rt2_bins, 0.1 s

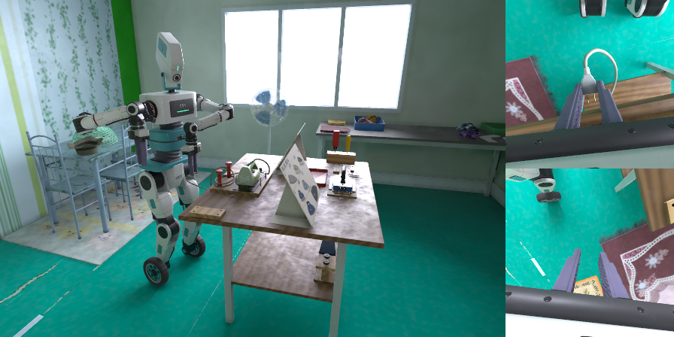R 292 -457 218, 1 1 -100, 96 -29 1, 34. L 320 -133 72, 3 -3 -100, -16 99 -3, 26. Base. Camera 1501 -1436 679, -49 81 -32, 86 51 0

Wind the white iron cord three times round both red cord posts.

0 128 128 128 128 128 128 188 128 128 128 128 128 128 222 126 128 118
